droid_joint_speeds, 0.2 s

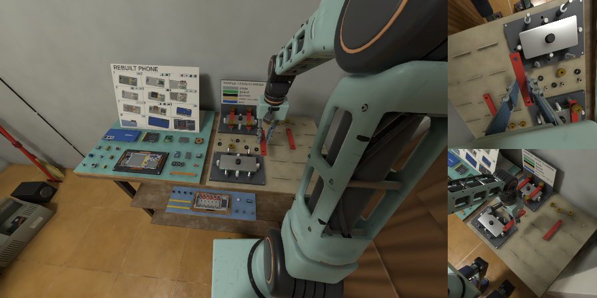R joints 7 13 4 110 -1 56 3, 457 -29 96, 0 0 -100, 10 99 0, 21. Torso joints 290. Base. Head 0 49. Camera -2 135 559, 66 0 -75, 0 -100 0

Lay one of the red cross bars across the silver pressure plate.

[-0.36, -0.22, 0.17, 0.32, -0.02, -0.09, 0.54, 1.00, 0.000, 0.000, 0.000, 0.00, 0.00, 0.00]
